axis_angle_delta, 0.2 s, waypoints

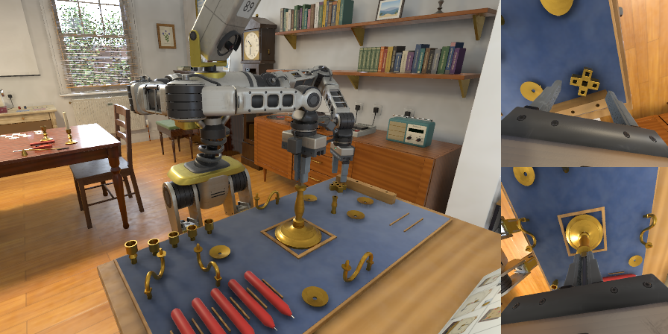R 420 65 1018, 0 0 -100, 99 11 0, 11. L 275 412 897, 0 0 -100, -87 50 -1, 83. Base. Camera 941 -453 1316, -78 52 -35, 56 83 -1

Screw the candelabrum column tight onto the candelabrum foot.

right position: 0.1 0.0 0.0; rotation: 0.00 0.00 -1.00 6.2; gripper: 0.0
left position: 0.0 0.0 0.0
base: 0.0 0.0 0.0
